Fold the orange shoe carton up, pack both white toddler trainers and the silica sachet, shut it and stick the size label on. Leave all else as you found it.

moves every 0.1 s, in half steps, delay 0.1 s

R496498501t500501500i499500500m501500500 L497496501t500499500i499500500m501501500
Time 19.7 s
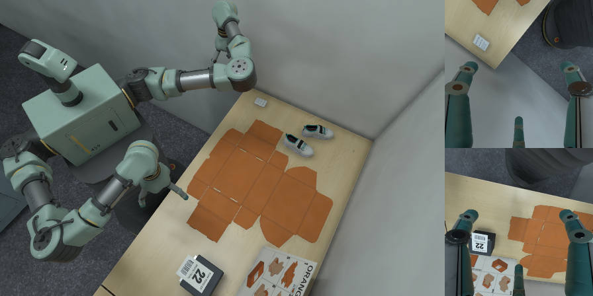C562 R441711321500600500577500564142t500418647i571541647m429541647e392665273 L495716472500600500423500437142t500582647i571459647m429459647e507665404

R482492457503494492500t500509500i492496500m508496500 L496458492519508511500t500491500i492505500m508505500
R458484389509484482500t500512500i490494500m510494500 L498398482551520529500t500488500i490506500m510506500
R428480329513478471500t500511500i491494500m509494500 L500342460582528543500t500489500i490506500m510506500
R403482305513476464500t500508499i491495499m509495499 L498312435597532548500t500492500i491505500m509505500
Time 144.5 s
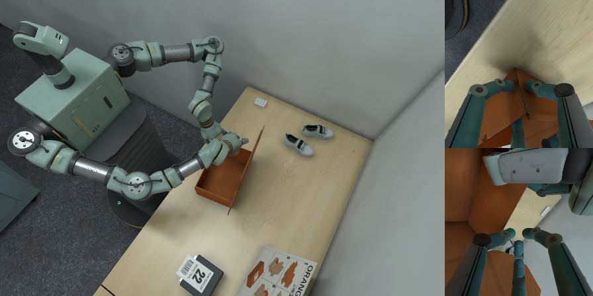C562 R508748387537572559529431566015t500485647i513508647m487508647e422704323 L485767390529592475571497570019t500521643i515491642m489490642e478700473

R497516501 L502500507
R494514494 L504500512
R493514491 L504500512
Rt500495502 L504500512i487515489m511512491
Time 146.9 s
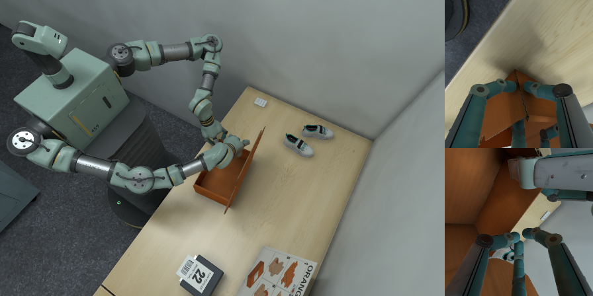C562 R509753387534572561524431568008t500495642i513508647m487508647e423707328 L486767392529592475571497570010t500517642i513494641m493496639e478700476

Rt500467511 Lm508506495
Rt500464512 Li483515488m509506494
Rt500461512 Lt500482491
Rt500459512
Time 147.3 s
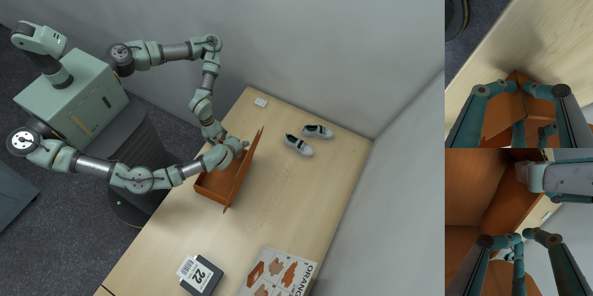C562 R509754387534572561524431568007t500496641i513508647m487508647e423708328 L486767393529592475571497570009t500516643i512494642m494496640e478700476

Rt500456512
Rt500454512
Rt500452512 Lt500483490i484516487
R497532501499502502500
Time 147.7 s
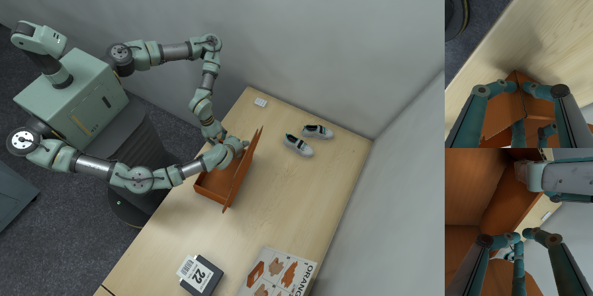C562 R509753387534572561524431568009t500494642i513508647m487508647e423707328 L486767393529592475571497570008t500516643i512494642m494496640e478700476

R501520509499504502500t500453511
R505506517499506502500e504494508
R508492524500506500500
R508472520502506501500 Lt500482490i484517487m509505494
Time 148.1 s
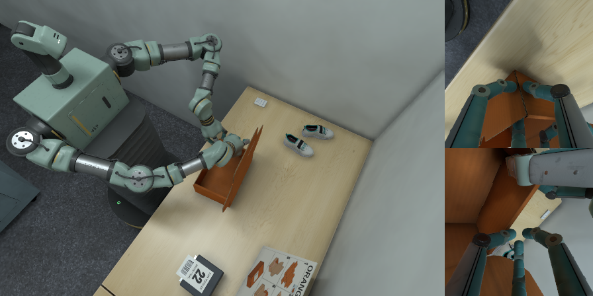C562 R509750389535572559526431568018t500480648i513508647m487508647e424705329 L486767393528593475571497570008t500516643i512494642m494496640e478700476

R502448507t500467505
R489440479497502503500t500478502 Lt500491495i491509494m504503497
R472446449489500507500t500493501 Lt500502500i499498500m500502499
R459458425483500511500t500507500 Lt500504501i501497501m499501500
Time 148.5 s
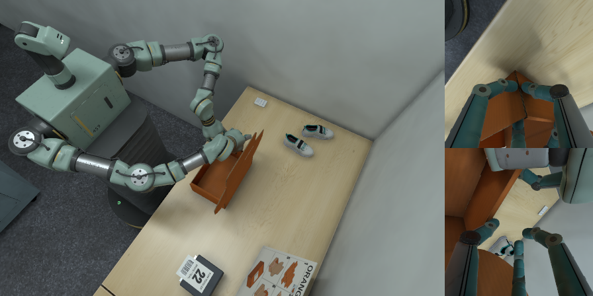C562 R510744389535573558528433568037t500451653i513508647m487508647e424701327 L487767392528592475571497570008t500514642i513497642m493494641e478700476

R455470418478500513500t500527497 Lt500505501i502495501m499500500
R454476417477502515500t500529494 Lt500504501i504496501m498499500
R450478422475502516500t500524494e486448452 Lt500507501i507496501m490495501
R441480427476506519500 Lt500507502i508495503m485492504
